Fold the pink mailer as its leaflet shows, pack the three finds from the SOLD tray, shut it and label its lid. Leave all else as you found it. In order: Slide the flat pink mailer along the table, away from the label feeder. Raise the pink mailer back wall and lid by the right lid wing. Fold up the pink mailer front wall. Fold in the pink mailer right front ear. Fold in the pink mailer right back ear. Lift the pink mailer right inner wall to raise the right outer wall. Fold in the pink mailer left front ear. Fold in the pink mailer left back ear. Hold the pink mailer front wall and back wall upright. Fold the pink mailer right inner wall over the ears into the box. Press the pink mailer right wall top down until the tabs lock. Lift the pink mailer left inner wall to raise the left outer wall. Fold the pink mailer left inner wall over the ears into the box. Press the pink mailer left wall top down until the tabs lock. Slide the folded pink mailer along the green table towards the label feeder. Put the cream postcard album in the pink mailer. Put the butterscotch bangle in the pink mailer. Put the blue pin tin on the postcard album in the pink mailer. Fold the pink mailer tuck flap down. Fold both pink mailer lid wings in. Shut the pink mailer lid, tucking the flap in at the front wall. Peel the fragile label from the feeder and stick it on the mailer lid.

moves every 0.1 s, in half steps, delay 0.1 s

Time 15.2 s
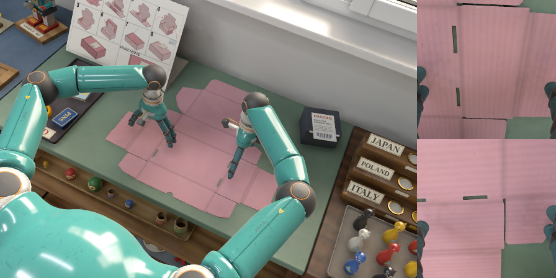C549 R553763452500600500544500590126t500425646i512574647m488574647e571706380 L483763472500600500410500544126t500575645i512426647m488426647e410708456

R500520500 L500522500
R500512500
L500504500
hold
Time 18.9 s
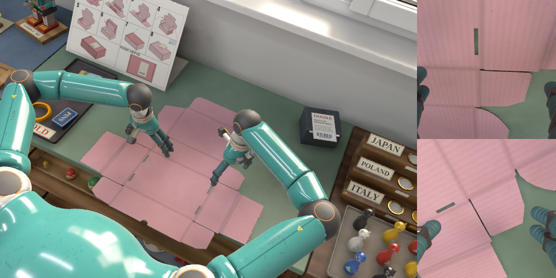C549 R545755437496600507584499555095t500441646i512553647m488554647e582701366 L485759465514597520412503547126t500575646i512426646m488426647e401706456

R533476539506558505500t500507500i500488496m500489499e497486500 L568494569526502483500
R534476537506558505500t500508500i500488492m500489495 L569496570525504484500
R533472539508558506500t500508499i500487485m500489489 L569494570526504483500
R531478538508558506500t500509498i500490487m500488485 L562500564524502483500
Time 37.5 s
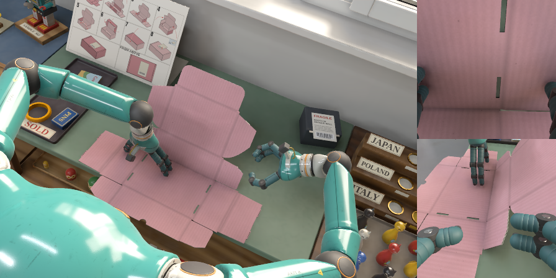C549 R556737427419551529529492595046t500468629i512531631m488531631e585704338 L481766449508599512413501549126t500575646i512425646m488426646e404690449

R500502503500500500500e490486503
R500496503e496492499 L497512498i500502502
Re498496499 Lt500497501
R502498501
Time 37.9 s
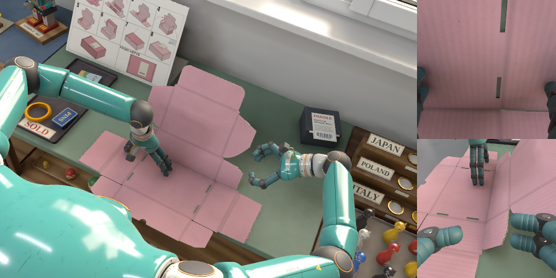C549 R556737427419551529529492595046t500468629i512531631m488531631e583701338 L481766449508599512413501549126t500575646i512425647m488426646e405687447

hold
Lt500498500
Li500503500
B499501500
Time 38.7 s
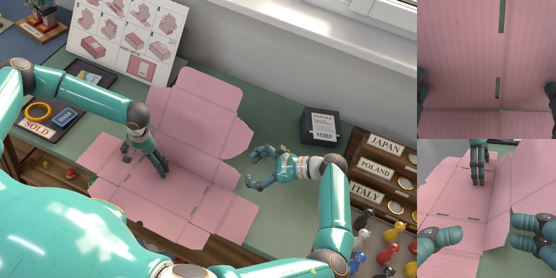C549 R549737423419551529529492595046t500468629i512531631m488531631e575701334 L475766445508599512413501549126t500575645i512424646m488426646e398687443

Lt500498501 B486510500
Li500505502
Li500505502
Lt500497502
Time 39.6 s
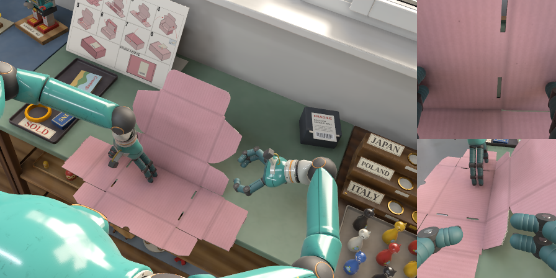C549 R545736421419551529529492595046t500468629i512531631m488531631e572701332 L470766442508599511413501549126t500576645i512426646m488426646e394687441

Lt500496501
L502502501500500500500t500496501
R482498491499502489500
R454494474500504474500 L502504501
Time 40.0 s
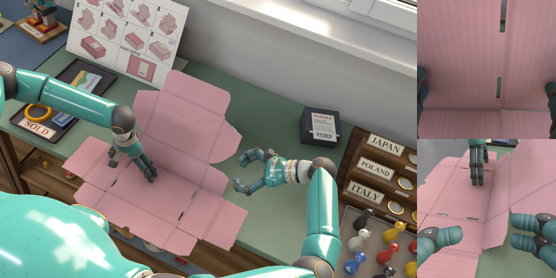C549 R545737421420552529529492595046t500468629i512531631m488531631e573700331 L470766442508599511413502549126t500575646i512427647m488426646e394687441

R436492462500506464500 L500506500
R427492457502506458500 L498508499i500504501
R416492451502506453500 L500510500
R407490447500506452500 L500512500
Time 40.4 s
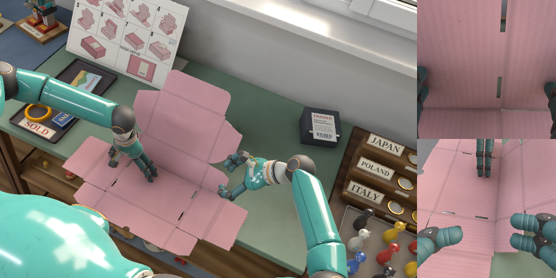C549 R531735412439572533529483594046t500468629i512531631m488531631e578690319 L470766443508599511413502549126t500575645i512427647m488426646e394687441

R401490445500506449500 L497514500i500504501
R403508449501506450500 L497516500
R409538461501506457500 L497518500i500503501
R412556469500506464500 L497520500
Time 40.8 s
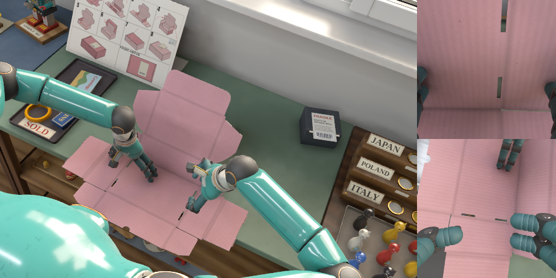C549 R513735402468588535526473593046t500468629i512531631m488531631e578684324 L470766443508599511413502549126t500575645i512427647m488426646e394687441

R413562475500506467500 L497522500
R413562475502506466500 L497526500
R411562473500506464500 L497528500
R425568476502506471500
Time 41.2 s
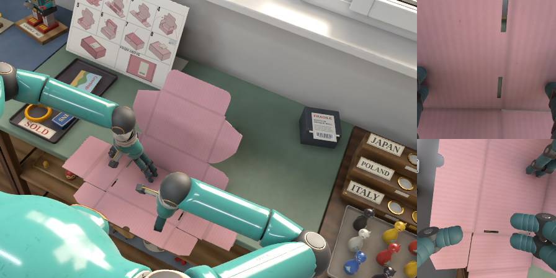C549 R494749396493593536522466592046t500468629i512531631m488531631e567697346 L470766442508599511413502549126t500576645i512427647m488426646e394687440

R447584483501504483500e428564545
R467584490e457552512
R484568498 Lt500495502
R495548503 Li500502501
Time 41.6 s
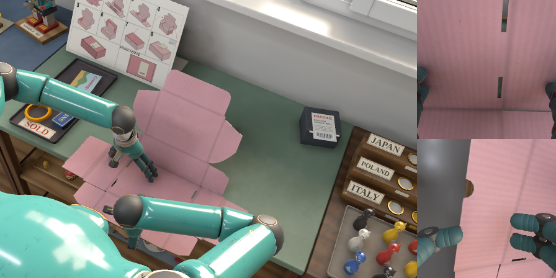C549 R481767391508593537519463591046t500468629i512531631m488531631e550713358 L471766442508599511413502549126t500576645i512427647m488426646e394687440

R501530508
R504518508 L497528500
R503508505 Lt500495503
Lt500494503
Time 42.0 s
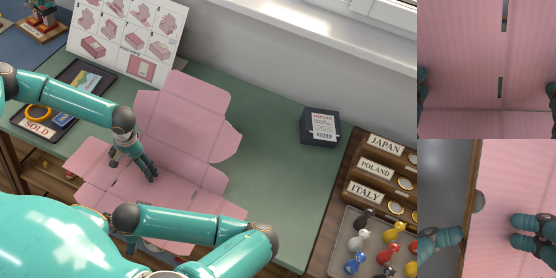C549 R481773392507593537519463591046t500468629i512531631m488531630e549715357 L470766442508599511413502549126t500576645i512427647m488426646e394687440

hold
hold
R509500520 Li500501501
R515496532
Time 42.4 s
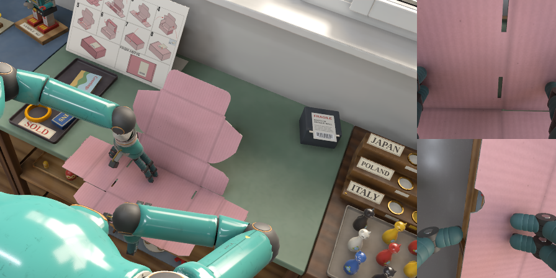C549 R482773394507593537519463591046t500468629i512531630m488531630e550714357 L471766442508599511413502549126t500576646i512427647m488426646e394687441

R512480527500496500500 Lt500494502
R505462517500490500500
R502452514500488500500e512460514
R505450519500488500500e513454516
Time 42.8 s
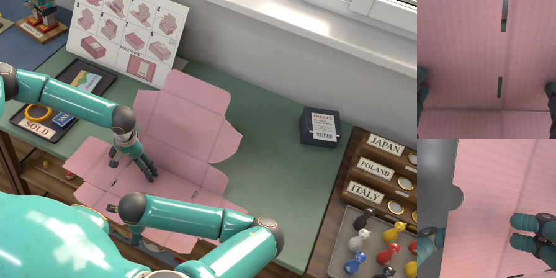C549 R483766398506593537514462592049t500465630i512531631m488531630e552708359 L470766443508599511413502549126t500575646i512426647m488426646e394687441

R510450529500486500500t500503499
R513454536500486500500t500504498 Lt500494502
R514464537500488500500t500505498
R514476537499488502500t500506498
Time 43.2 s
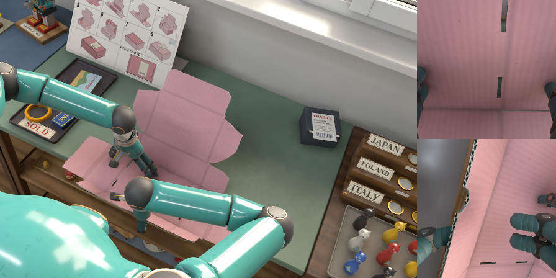C549 R485757403502592538505462592049t500465631i512531631m488531630e555700360 L470766443508599511413502548126t500575645i512426647m488426646e394687441

R516482538499490502500
R515486540500490500500t500506498
R515492540500490500500t500506497
R516496538500490500500t500507497
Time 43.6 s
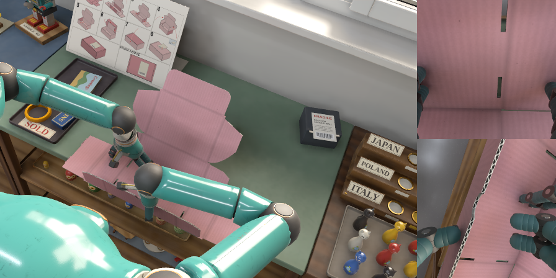C549 R488754410499593537498462593048t500466630i512531631m488531630e557696360 L470766443508599511413502548126t500575645i512426647m488426646e394687441

R516500538500492500500
R516506538500492500500t500506498
R515514540500490500500
R517520539500488500500
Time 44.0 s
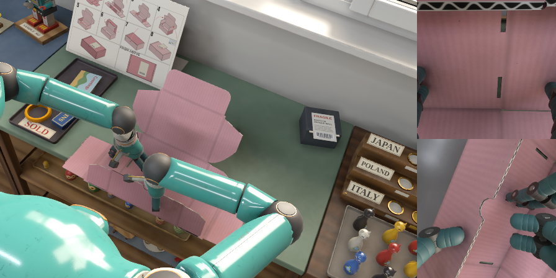C549 R490755416497593537492463592044t500470628i512531631m488531630e558695360 L470766443508599511413502548126t500575645i512426647m488426646e394687441

R516522535500490500500t500502500
R512518527500492500500
R504508508t500501501e502494501 Li500503500
R498498493t500501502
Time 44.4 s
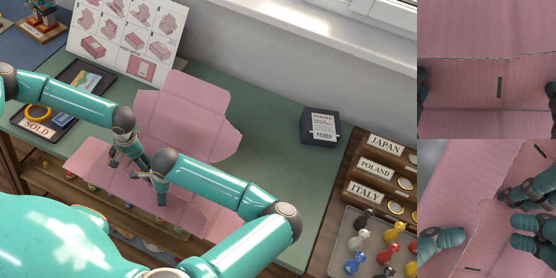C549 R492757421494593537486463592043t500470627i512531631m488531630e558695360 L470766443508599512412502548126t500575645i512426647m488426646e394687441

R489490476t500500502
R480486461t500499502 Lt500493503
R478492454t500498502 Li500503502
R479500453t500498502
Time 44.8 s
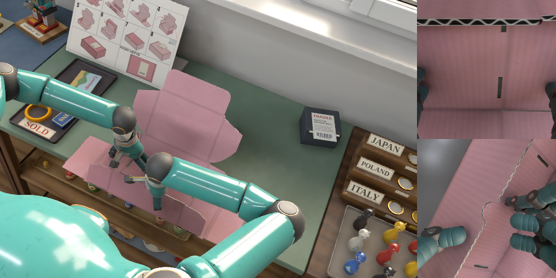C549 R489754415494593537486462592043t500471629i512531631m488531630e558694360 L471766443508599512412501548126t500576645i512426645m488426646e394687441

R479508458t500498501
R483508464t500498500 Li500503502
R488490467t500498500
R497468472t500505500i500496500m500496500
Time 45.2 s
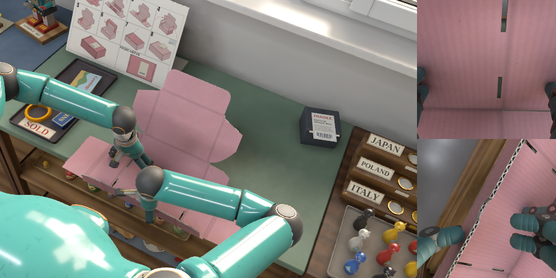C549 R485755405494593537486463592045t500468630i512531631m488531630e558697359 L471766443508599512412501548126t500575645i512426646m488426646e394687441

R521452473495504503500t500503499i500495500m500495500e525460484
R545448472488508509500t500505499i500495500m500495500 Li500504502
R573466469479514514500t500499499i500495500m500495500
R593486466474518517500t500501500i500499500m500499500
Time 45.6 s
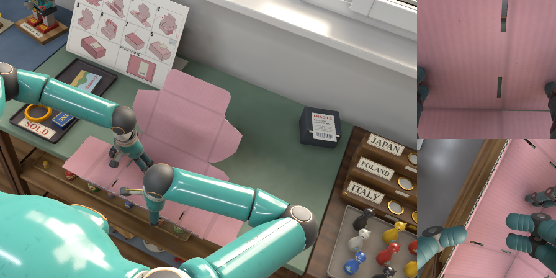C549 R491745399492594532492467594037t500472629i512526630m488526630e563690355 L471766443508599512412501548126t500575645i512426647m488426646e394687441

R604496465471520520500t500505499i500497499m500497499
R604500465474520520500t500502500i500499500m500500501
R593514466484524518500t500503499i500496499m500496499
R580534469494530513500t500501501i500499501m500499501
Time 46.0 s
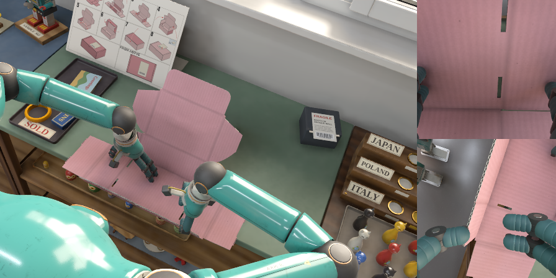C549 R512744390481597516510485598032t500475629i512524630m488524630e576682332 L471766443508599511412502548126t500575645i512426647m488426646e394687441

R569554471507534508500t500503499i500498499m500497499
R557562473516534502500t500501501i500501501m500500501e510494416
R531542484512522501500
R511514496504508501500
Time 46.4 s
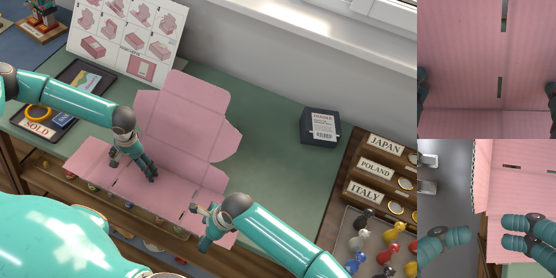C549 R526755383481594527534480592029t500476629i512523631m488523631e580680310 L471766443508599512412502548126t500575645i512426647m488426646e394687441

R500502503
hold
R499508502500500500500
R498538503501504496500
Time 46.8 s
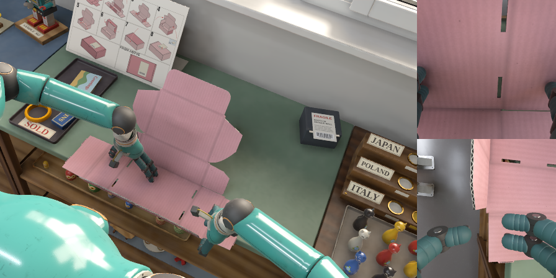C549 R526756383481594528535480591030t500476630i512523631m488523631e580680309 L471766443508599511412502548126t500575645i512426647m488426646e394687440

R492564507502506491500
R476546517 Li500504501
R460514532
R450498537
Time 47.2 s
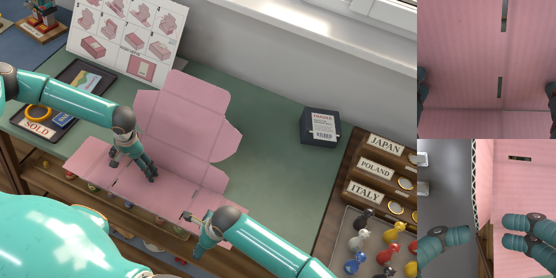C549 R522764385486595529537478590030t500476630i512523631m488523631e579688313 L471766443508599511412502548126t500576645i512426647m488426646e394687441

R453498537501498498500
R476500540502484494500
R501502541504466488500
R503494541508440481500 Li500505502
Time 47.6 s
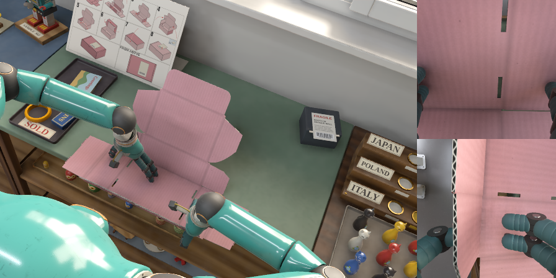C549 R515764394487595529524474594030t500476630i512523631m488523631e575694326 L471766443508599512412501548126t500576645i512426646m488426646e394687441

R495488539511416473500e491472547
R483488538507404465500t500504498i500497499m500497499
R476494534499402459500t500507497i500495498m500494498
R470498532492406458500t500511495i500492497m500492497
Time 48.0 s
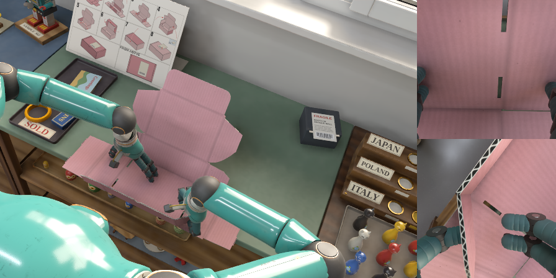C549 R512762402492597525454474585027t500477630i512521630m488521630e572689340 L471766443508599512412501548126t500576645i512426646m488426646e394687440

R467500532490414461500m500494497
R463506537490442474500t500507496i500495498m500496498
R458512541490472487500t500505498m500497499 Li500505503
R452514526487490497500t500507498i500495499m500494499
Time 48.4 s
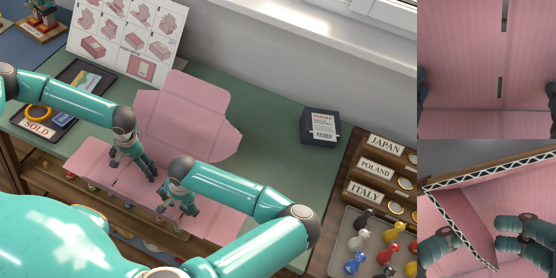C549 R504763409503599516418493557012t500485626i512514628m488515628e561688357 L471766443508599512412501548126t500576645i512426646m488426646e394687440

R447514506483498505500t500503500i500497500m500496500e461510543
R452516490483500509500t500502500i500497500
R462516483483500509500t500495504i500503503m500504503
R480510489488500506500t500494505m500504503
